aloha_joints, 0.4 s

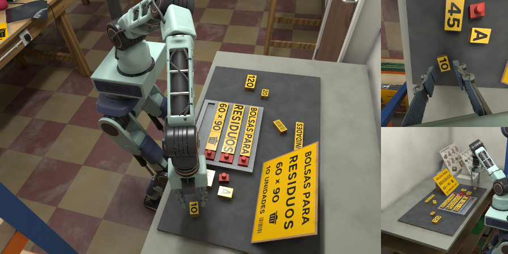R joints 29 53 -39 80 36 60 -4, 390 -463 84, 1 0 -100, 95 32 1, 41. Torso joints 365. Base. Camera 558 -835 869, -24 61 -75, 96 28 -8
[0.502, 0.919, -0.680, 1.400, 0.629, 1.042, -0.067, 0.30, 0.365, 0.000, 0.000, 0.000]

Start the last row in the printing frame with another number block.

[0.498, 0.955, -0.683, 1.412, 0.666, 1.007, -0.094, 0.30, 0.364, 0.000, 0.000, 0.000]
